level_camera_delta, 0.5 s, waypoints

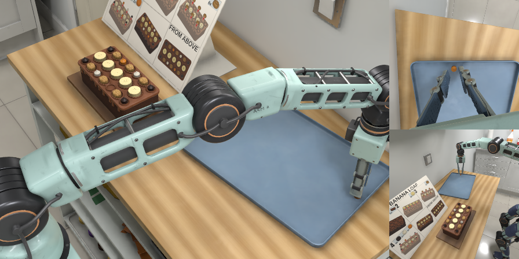R 367 1016 808, 3 100 -2, -49 0 -87, 26. Base. Camera 1066, 0 72 69, 100 0 0

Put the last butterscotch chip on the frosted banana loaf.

R501521501500500500500 B500500500
